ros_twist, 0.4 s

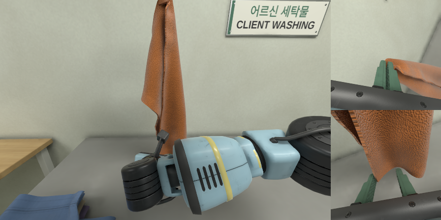R 603 11 112, 87 -16 -46, -18 -98 0, 43. L 623 1 590, 87 -29 -40, -46 -21 -86, 3. Base. Head 0 20. Camera 246 0 418, 94 0 -34, 0 -100 0

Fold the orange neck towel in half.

right_twist: {linear: {x: 0.001, y: 0.000, z: 0.001}, angular: {x: 0.00, y: 0.00, z: 0.00}}
right_gripper: {position: 0.043}
left_twist: {linear: {x: 0.000, y: 0.000, z: 0.000}, angular: {x: 0.00, y: 0.00, z: 0.00}}
left_gripper: {position: 0.000}
cmd_vel: {linear: {x: 0.000, y: 0.000}, angular: {z: 0.000}}
head: {pan: 0.00, tilt: 0.00}
